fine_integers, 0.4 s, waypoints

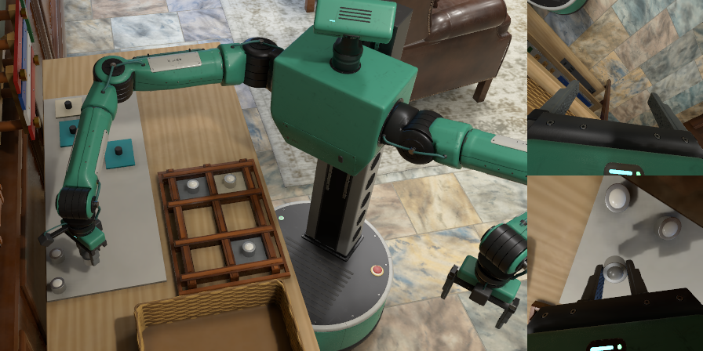R 715 -320 852, 0 -1 -100, -10 -99 1, 34. L 438 539 1059, 0 0 -100, 0 100 0, 110. Base. Camera 1282 514 2195, -58 -35 -74, -56 83 5
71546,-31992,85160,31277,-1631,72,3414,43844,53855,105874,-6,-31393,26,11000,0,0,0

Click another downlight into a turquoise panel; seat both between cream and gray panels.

58917,-40347,86310,31309,-1648,33,0,43782,53743,105956,-5,-31407,-5,11000,2,3,-2
